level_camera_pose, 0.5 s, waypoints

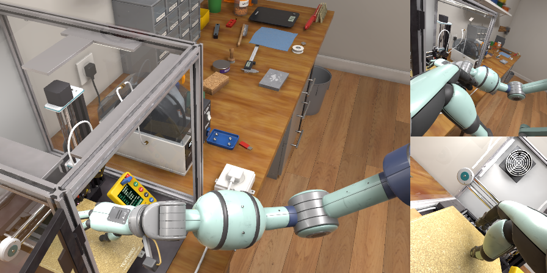R -239 725 489, -43 87 24, -87 -47 16, 47, tips 13 33 125, 25 94 128, 8 95 128, -10 41 63. L 23 509 186, 67 65 36, 46 2 -89, 96, tips 15 12 123, 21 -106 124, 4 -106 125, -13 -107 122. Camera 812, 0 66 75, 100 0 0
R440681372457587524413453516047t500500500i500500500m500500500r500500500 L506627296567565536546502411096t500500500i500500500m500500500r500500500

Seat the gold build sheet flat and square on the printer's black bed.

R454670370459588524412455517096t503448494i499512497m499511497r500499503
